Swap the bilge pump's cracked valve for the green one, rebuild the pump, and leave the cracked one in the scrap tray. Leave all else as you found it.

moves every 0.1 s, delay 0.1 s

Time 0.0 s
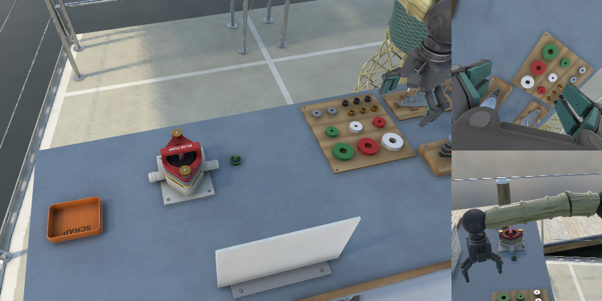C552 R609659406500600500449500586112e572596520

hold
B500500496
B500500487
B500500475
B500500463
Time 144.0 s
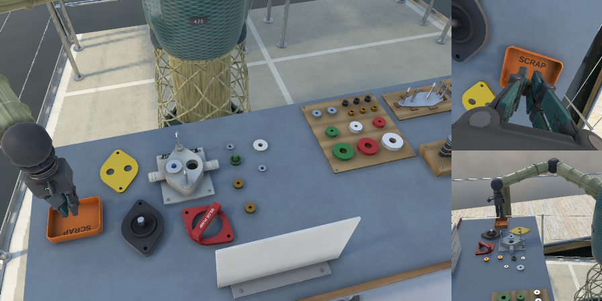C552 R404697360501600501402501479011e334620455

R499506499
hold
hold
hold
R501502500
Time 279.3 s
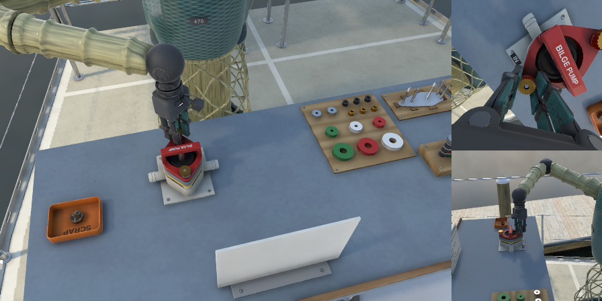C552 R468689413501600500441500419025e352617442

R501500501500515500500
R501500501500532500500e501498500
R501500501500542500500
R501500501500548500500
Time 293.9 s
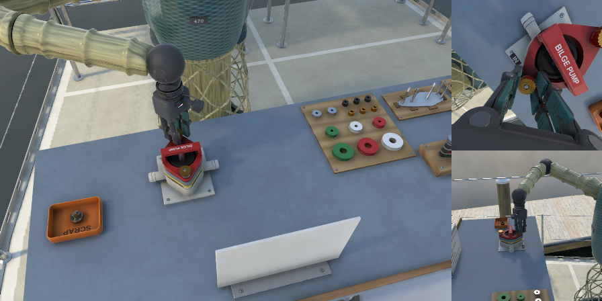C552 R468690413500600500439500421025e352617442

hold
hold
R501500501500515500500
R501500501500531500500e501498500
R501500501500542500500
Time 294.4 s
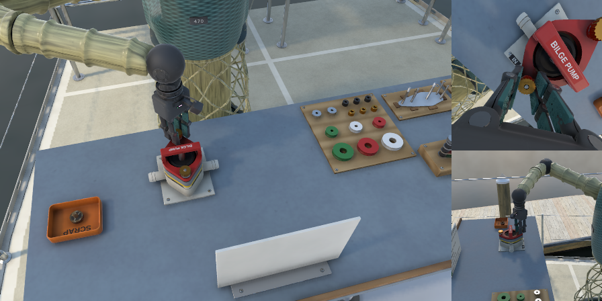C552 R468690413500600500422500437025e352617442

R501500501500548500500
R501500501500551500500
R501500501500550500500e501494501
R501500501500550500500
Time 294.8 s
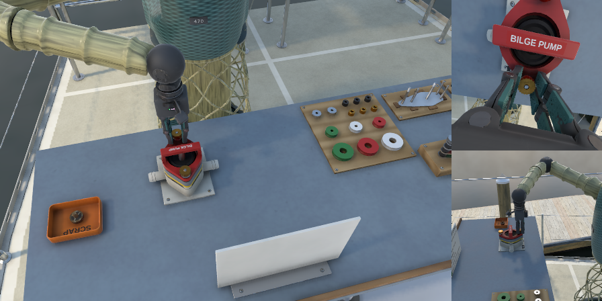C552 R468690413500600500400500506025e352613442

R502500501500551500500
R502500501499551500500e502492501
R502500501499551500500
R502500501500551499500
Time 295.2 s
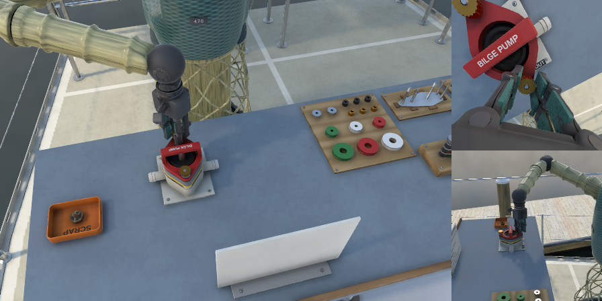C552 R467690413499600500432500574025e354610443

R502500501500551499500
R502500500500551499500e502493501
R502500500499551500500
R502500500499551500500
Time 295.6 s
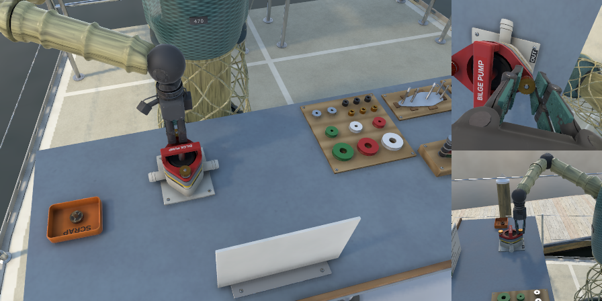C552 R467690413499600500502500600025e355605443

R502500500499552500500e503491502
R502500500499551500500
R502500500499550500500
R502500500499551500500
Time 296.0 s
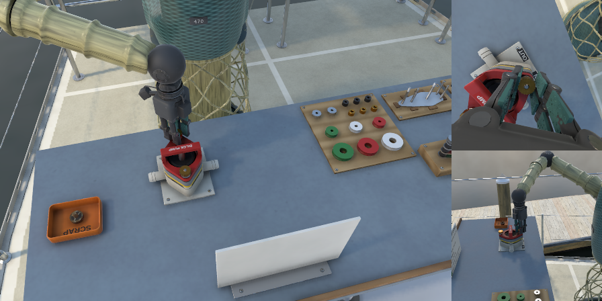C552 R467690413499600501571500570025e356601444

R502500500499552500500e503490502
R502500500499551500500
R502500500499550500500
R502500500499551500500
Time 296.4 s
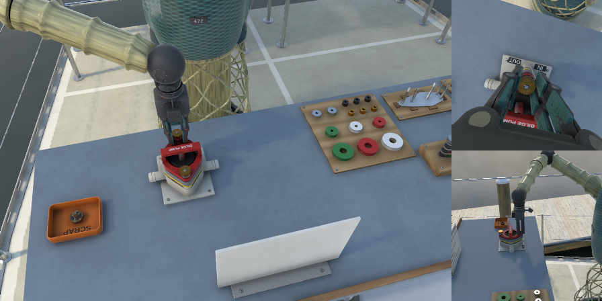C552 R468690413500600501600500501025e358596446

R502500500500552500500e505488503
R501500500500552500500
R501500500500551500500
R502500500500546500500
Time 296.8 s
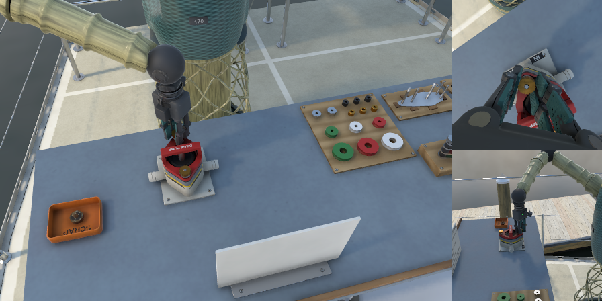C552 R468690413500600501574500432025e360590447

R502500500500539500500e506490502
R502500500500523500500
R502500500500510500500
hold
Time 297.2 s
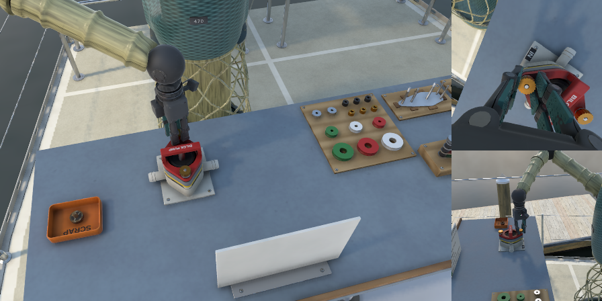C552 R468690413500600501547500412025e362588448

hold
R502500500500503500512
hold
hold
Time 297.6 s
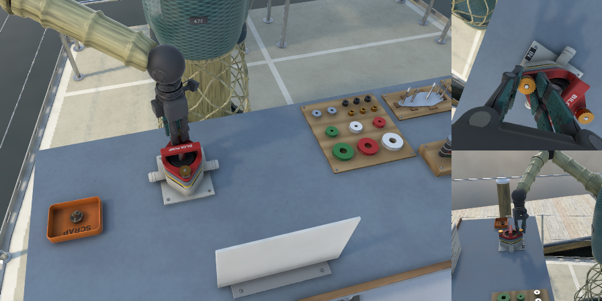C552 R468690413500600500546500411035e362587448

hold
hold
hold
hold
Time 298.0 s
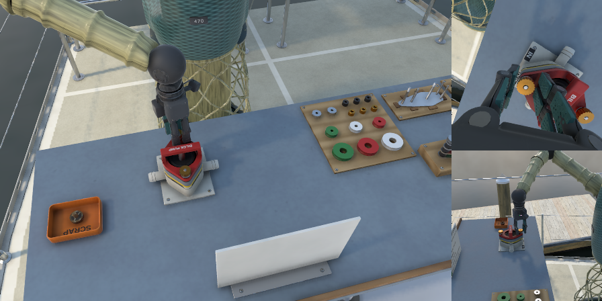C552 R468690413500600500545500411037e362587448

hold
R500498501
R500494501
R500486500
R500477501500499500504
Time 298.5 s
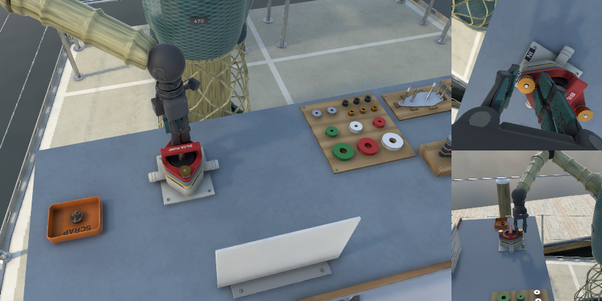C552 R468687413500600501545500410037e361586449

R499466505500493500500
R496458511500483500511
R493459520500468500500e480497515
R490464528500454500512e476504514
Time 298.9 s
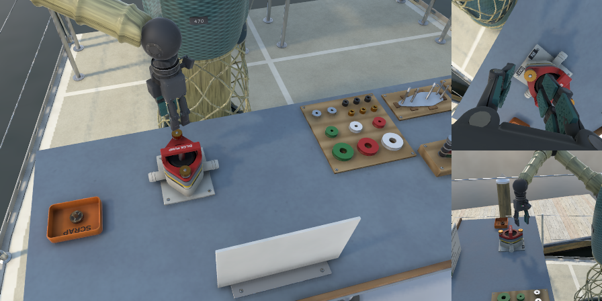C552 R466670418500600500567500426052e356582455

R489474532501449501500e476507512
R489482532501449501508e479510509
R491491526501457501500
R493496519501468500500
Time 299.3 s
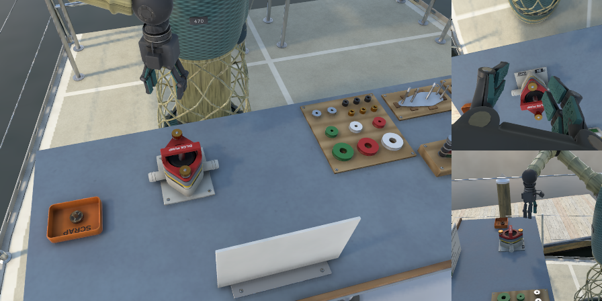C552 R462661431500600500599500489070e346585460

R497499512501481500500
R499500506500491500500
R500500503500496500500
hold
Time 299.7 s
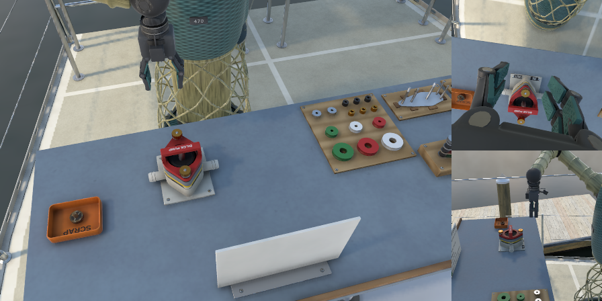C552 R461661434500600500600500509070e344587461

hold
hold
hold
hold
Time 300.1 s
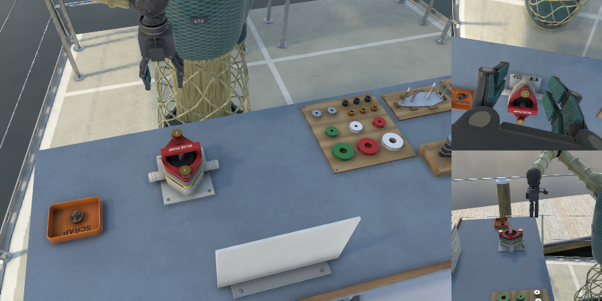C552 R460661434500600500600500509070e344587461

hold
hold
hold
hold
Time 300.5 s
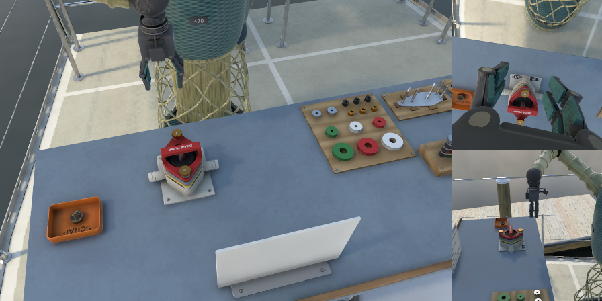C552 R460661434500600500600500509070e344587461

done
